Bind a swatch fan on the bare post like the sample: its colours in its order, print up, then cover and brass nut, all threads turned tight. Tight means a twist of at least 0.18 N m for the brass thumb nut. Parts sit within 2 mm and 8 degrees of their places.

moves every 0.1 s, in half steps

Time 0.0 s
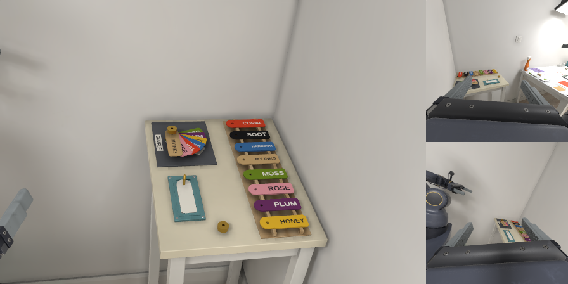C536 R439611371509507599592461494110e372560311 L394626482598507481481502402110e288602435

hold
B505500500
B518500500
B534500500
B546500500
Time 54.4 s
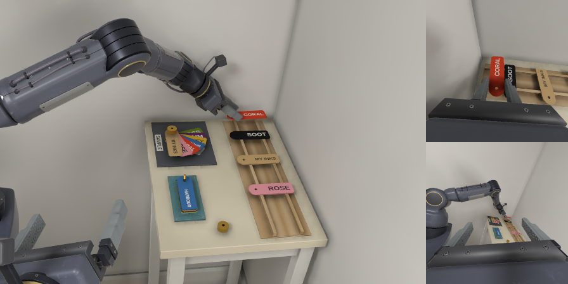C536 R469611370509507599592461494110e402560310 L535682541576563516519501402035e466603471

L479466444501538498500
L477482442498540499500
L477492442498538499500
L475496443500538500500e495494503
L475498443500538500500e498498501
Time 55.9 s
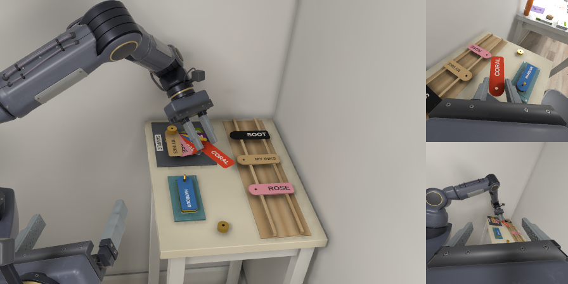C536 R470611370509507599592461494110e402560310 L514678495550563440423500436035e462595471

L470498444500538500500e508504488
L468498445500538500500e511506484
L468500445500538500500
L469506448500538500500
L471510450500538500500
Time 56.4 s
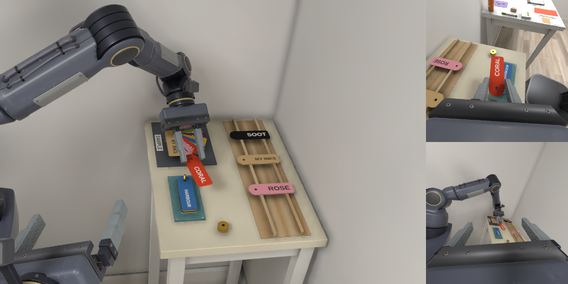C536 R469611370509507599592461494110e402560310 L506679481526563427406501467035e463595467

L474516459498534499500
L480522474500528500500
L489522487500516500500
L497516495
L498510499
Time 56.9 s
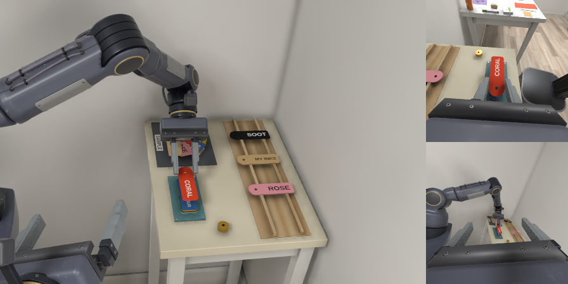C536 R470611370509507599592461494110e402560310 L503684476513563423401501483035e466599466

L498506499
hold
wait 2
L498498501
L498500501
L499502502
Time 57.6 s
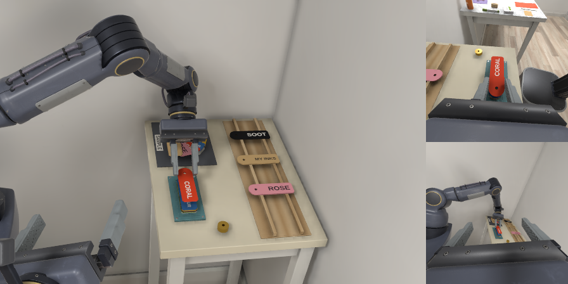C536 R469611370509507599592461494110e402560310 L503685476514563423401501483035e466600466

L500506500500502500500
L498508499
L498508499500500500500
L498508499
L498508499e507510496
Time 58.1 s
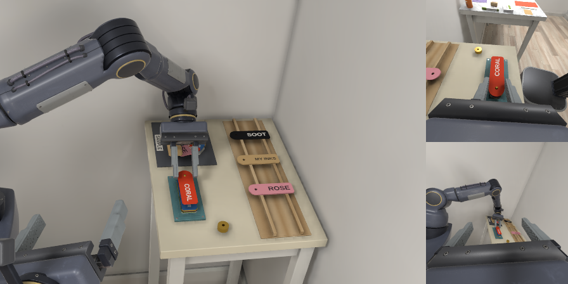C536 R469611370509507599592461494110e402560310 L503688476513563423401500484035e467602467

L498508499
L499508498
L498508499
L498506499
L498504499
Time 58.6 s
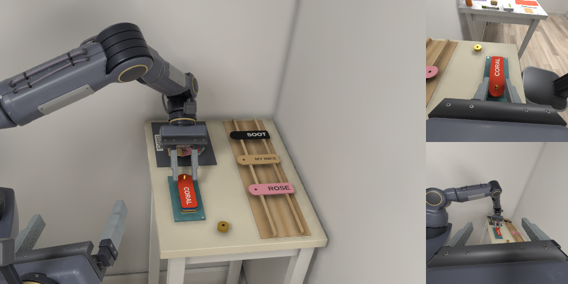C536 R469611370509507599592461494110e402559309 L503690476513563423401500484035e468604467

L498502499
hold
hold
L498498499500500500511
hold
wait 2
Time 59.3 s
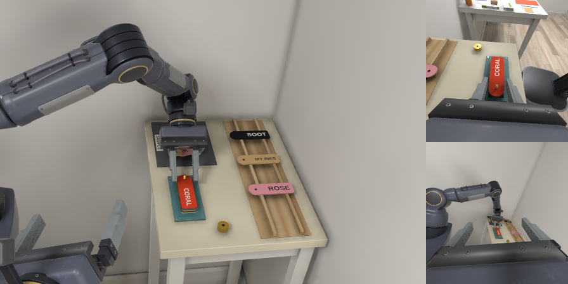C536 R469611370509507599592461494110e402559309 L503691476513563423401500484046e468604467

hold
hold
L500496500500498500500
L502482499500490500500
L504468499500480500500
L513460499500470500500
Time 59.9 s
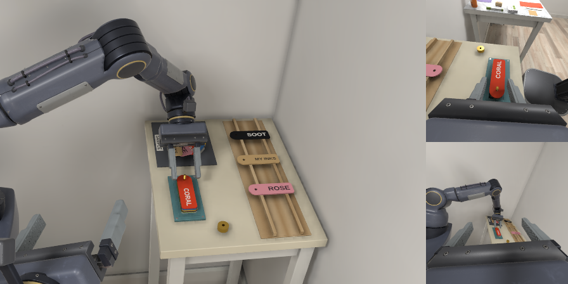C536 R470611370509507599592461494110e402559309 L504687476519563424403500476046e467600466

L521458500502466501500
L529470500501466502500
L535480500499464502500e492478477
L537490500500464500500
L537496500502464501500
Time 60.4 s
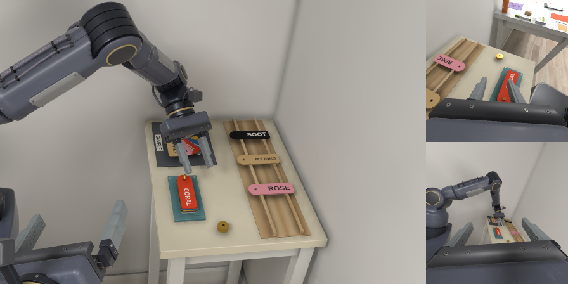C536 R470612370509507599592461494110e402560310 L512681476541563435416499446046e463592461

L537498500502464501500
L537498500500464500500
L537498500500464500500
L537498500501464502500e501490469
L537498502501464502500e501492467
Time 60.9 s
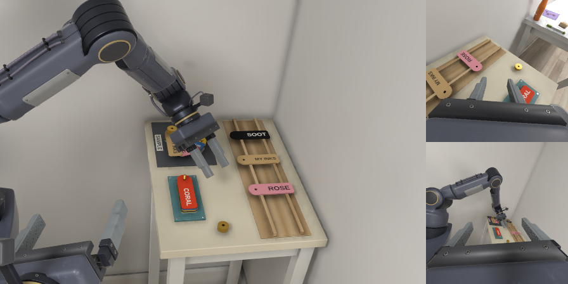C536 R469611370509507599592461494110e402560310 L523681476560565452439499421046e462587455

L535500502502466501500e501492469
L535500502502464501500
L535502502500464500500
L535504502500464500500
L532506503502464501500
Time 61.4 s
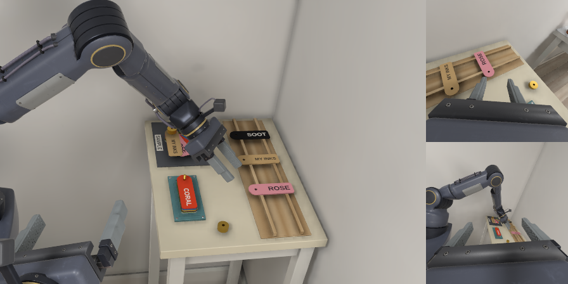C536 R469611370509507599592461494110e402560310 L533682477571565475468499405046e461586447

L532506503502464501500e507506460
L532508503500466500500
L532510503500464500500
L530512504502464501500
L524512503501468502500
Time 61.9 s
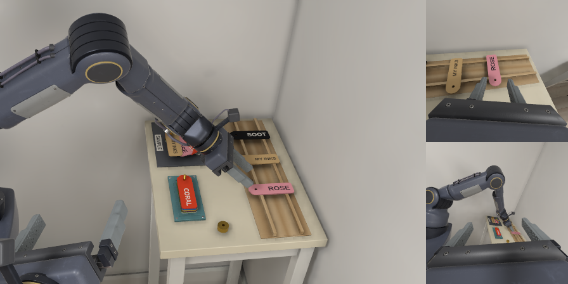C536 R470611370509507599592461494110e402560310 L542684478575566500501499400046e463588437

L520510502500472500500
L518508501500476500500
L512506501502482501500
hold
L500500500500498500500
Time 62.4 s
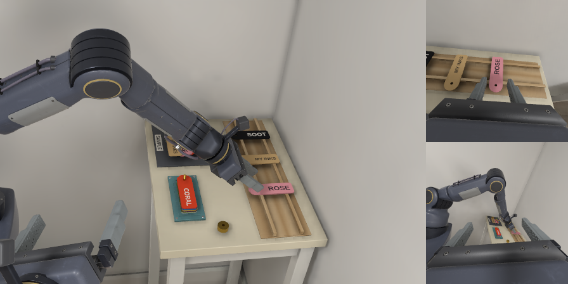C536 R470611370509507599592461494110e402560310 L546687478573567515519500402046e465591431

hold
hold
L498498501
hold
L499498504
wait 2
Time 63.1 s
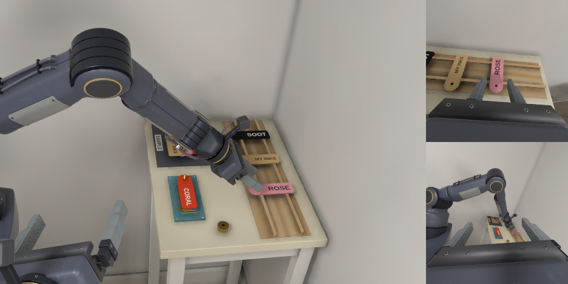C536 R469611370509507599592461494110e402560310 L546687478573567514519500402046e465591432

hold
L504510501
L510522503
L510526503
L506522502
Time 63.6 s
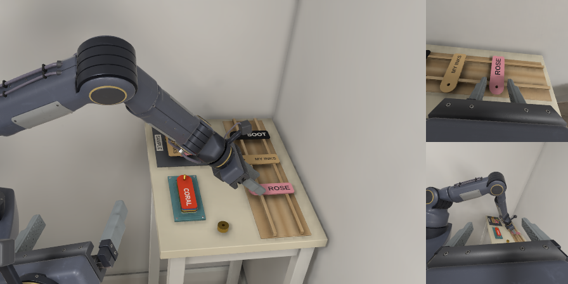C536 R470611370509507599592461494110e402560310 L548691479573567514519500402046e467594432

L502514501e510522486
L499506502e505514489
Le503506497
hold
hold
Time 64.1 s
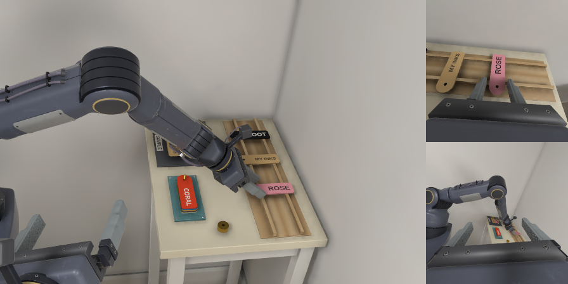C536 R469611370509507599592461494110e402560310 L549693479573567514519500402046e469597430

hold
hold
hold
L499498498
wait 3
L498500499500500500481
hold
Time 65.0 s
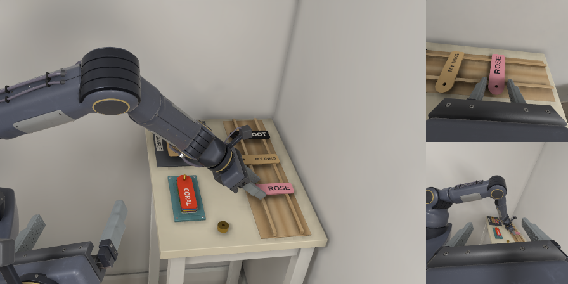C536 R469611370509507599592461494110e402560310 L549693479573567514519500402046e469597430

hold
hold
hold
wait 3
L492466500501510498500
L486436498501520498500
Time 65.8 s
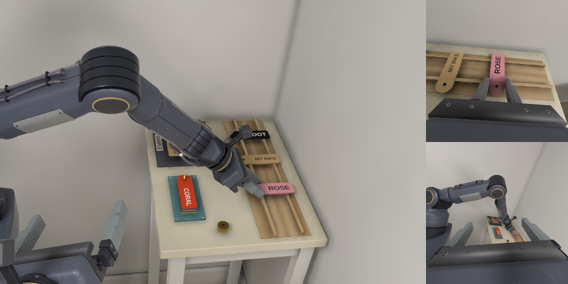C536 R470612370509507599592461494110e402560310 L548691479574567513517500401035e468595431

L476432497500528500500
L468448497500534500500
L463470498500536500500
L463484498500536500500
L461490497499538502500
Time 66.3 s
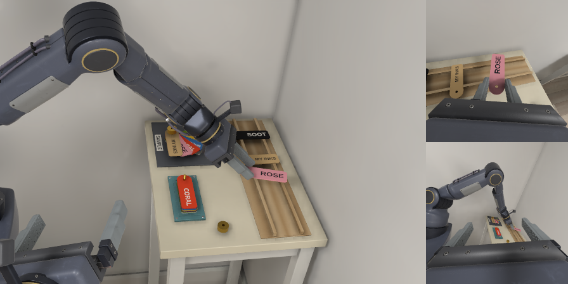C536 R469611370509507599592461494110e402560310 L541679478574566493490501401035e460584442

L461494497499538502500
L461498497498538499500
L459500497498538499500
L459498497500536500500
L459498497500536500500
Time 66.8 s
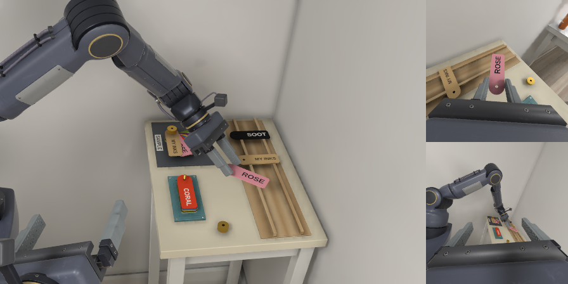C536 R470611370509507599592461494110e402560310 L530679477566567465453500412035e459584452

L459498497500538500500e506514524
L459498499500538500500e508516523
L457500498500536500500e506514523
L457500498500538500500
L457500498500538500500
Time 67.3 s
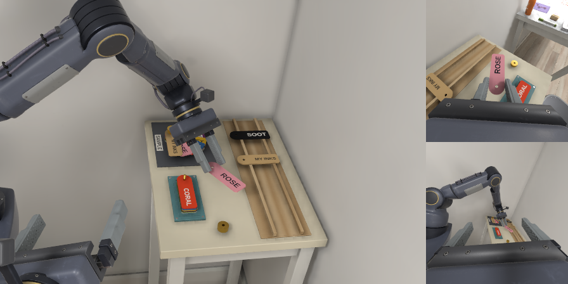C536 R469611370509507599592461494110e402560310 L519679477550567445426500433035e460587459

L457498498500538500500
L456500500500538500500
L456504500500536500500
L456508500500536500500
L460510501498536499500e513528512
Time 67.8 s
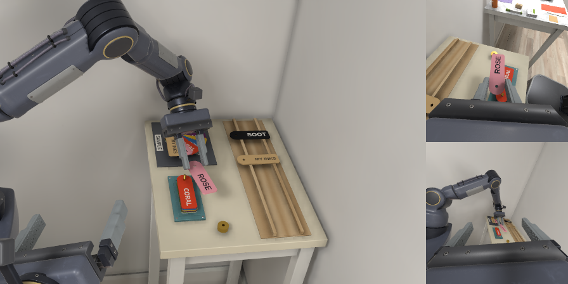C536 R469611370509507599592461494110e402560310 L508680477528567431407500462035e461590464

L469516499500534500500
L479520500500528500500
L488518499500516500500
L494514498
L498510499
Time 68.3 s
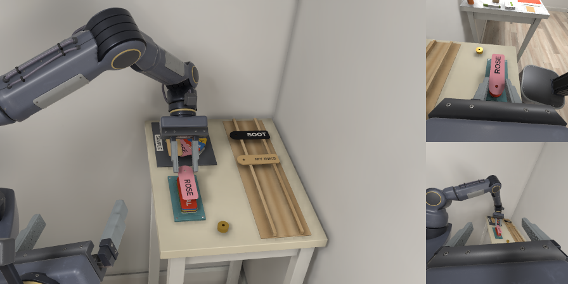C536 R470611370509507599592461494110e402560310 L503684477514566426402500482035e464597466

L500506500
hold
hold
L498498499
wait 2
L498500499
L498502499
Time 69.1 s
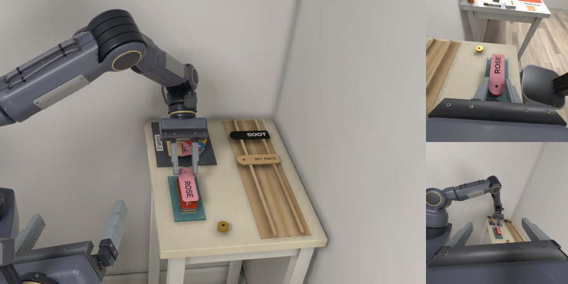C536 R469611370509507599592461494110e402560310 L503686477514567427402500482035e465597467

L499504498
L499506498
L498508499
L498508499
L498508499
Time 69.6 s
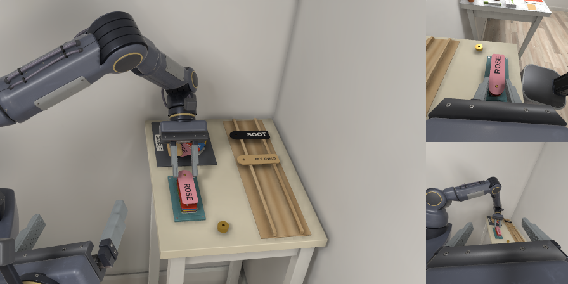C536 R470611370509507599592461494110e402560310 L503688477514566427402500481035e465599467

L498508499
L498508499
L498508499
hold
hold
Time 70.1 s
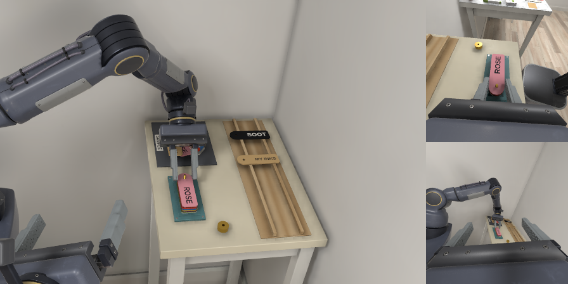C536 R470611370509507599592461494110e402560310 L503690477514566427402500482035e466600467

hold
L498500499500502500511
hold
L498498499500500500500
hold
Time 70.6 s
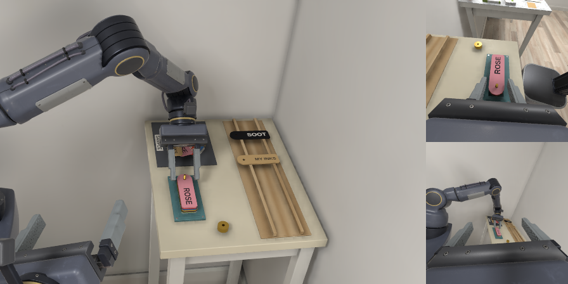C536 R470611370509507599592461494110e402560310 L503690477513566426402500482046e466600467

hold
hold
L500490500500494500500
L504474501500482500500
L509462505500472500500
L518460511500466500500e483464487
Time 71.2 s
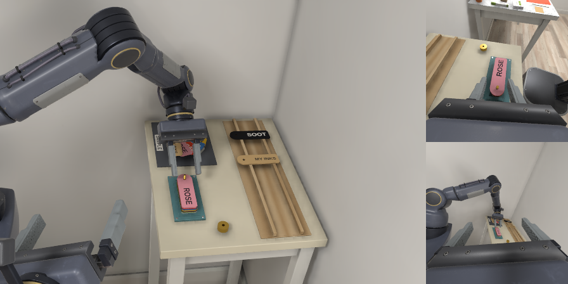C536 R469611370509507599592461494110e402560310 L504686477522566429404500471046e463595467

L526468518500462500500e487472488
L531478521500462500500
L533488524500462500500
L535496524501462498500
L535498524501462498500
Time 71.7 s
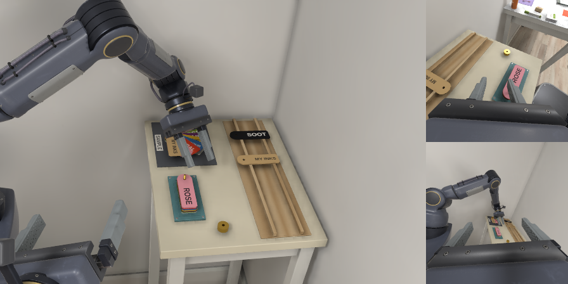C536 R470611370509507599592461494110e402560310 L513681483545567441421500439046e461590465

L535498524500462500500
L534498526500462500500e501496488
L534498526500460500500e502496484
L532498528500462500500e502496484
L532498526501462498500
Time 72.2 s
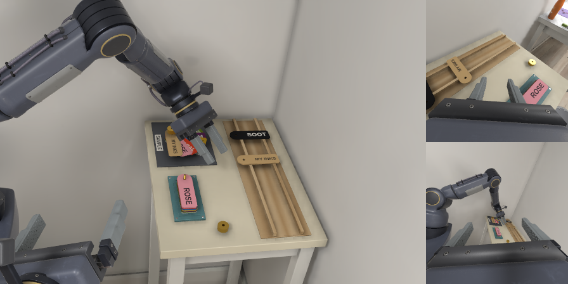C536 R470611370509507599592461494110e402560310 L522681490562567458444500417046e460588462

L532500528501462498500
L532502528500462500500
L530506527500462500500
L530508527500462500500
L528510527500462500500e513508477
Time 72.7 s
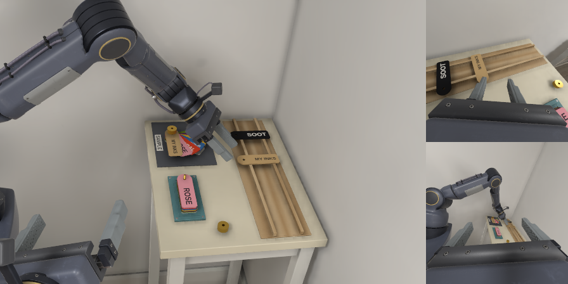C536 R470611370509507599592461494110e402560310 L532682498573566485480499402046e461588458

L528512527501462498500e516512473
L524512526502464499500
L523512523502464501500
L517510519500470500500
L515508515500478500500
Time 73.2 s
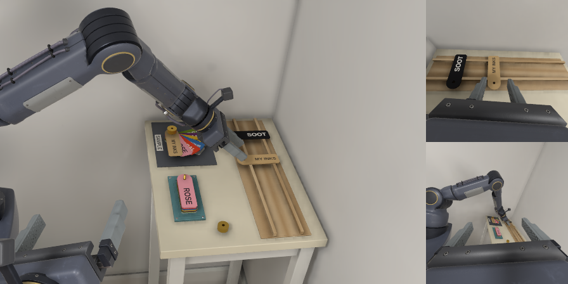C536 R470611370509507599592461494110e402560310 L538686505574566510513500401046e465591452

L508504509500486500500
hold
L498498501
hold
hold
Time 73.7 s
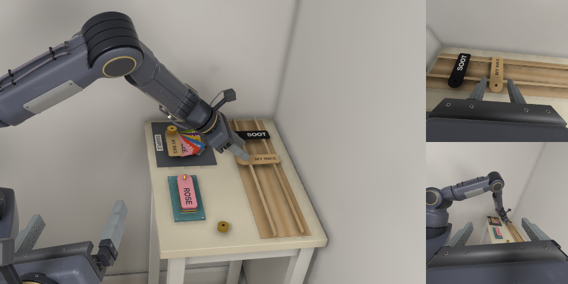C536 R469611370509507599592461494110e402560310 L540687506573566514519500402046e466592452

L506510502
L513522504501498498500
L512526503
L506522500
L502514501
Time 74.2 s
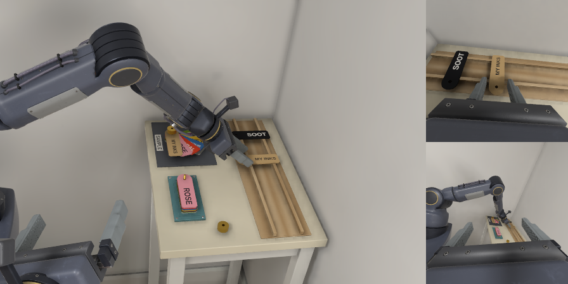C536 R470611370509507599592461494110e402560310 L542692506574566515520500402046e468597452

L499506502
hold
L498500499
hold
hold
L498498499502500501481
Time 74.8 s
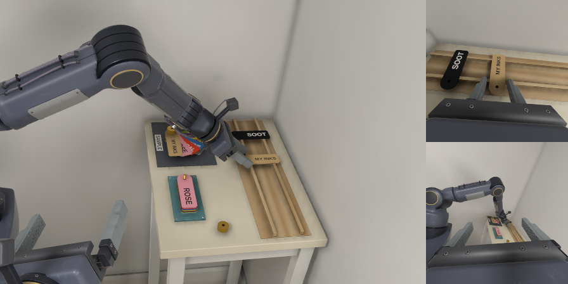C536 R469611370509507599592461494110e402560310 L542693507574566515520500402046e469598452

hold
hold
L498498499
hold
hold
hold
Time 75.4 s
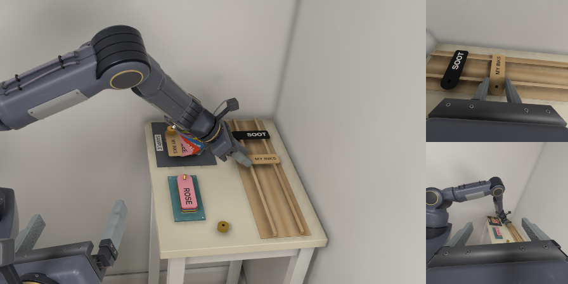C536 R470611370509507599592461494110e402560310 L542693507573566516520501402035e469598452

hold
L493466494500510500500e487478502
L489436488500520500500e473456509
L478432481498528499500e467452515
L472448475498534499500e470462517
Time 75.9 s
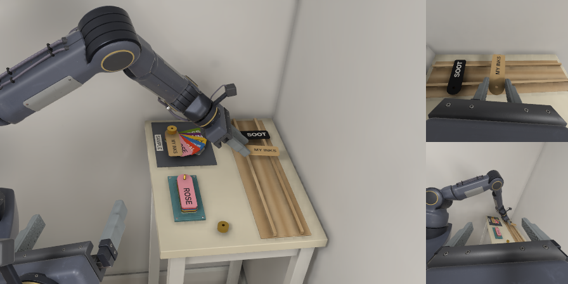C536 R469611370509507599592461494110e402560310 L539682504575566503504500400035e464591453

L470468473500536500500
L468482472500536500500
L468490474500538500500
L466494474500538500500
L466498472500538500500
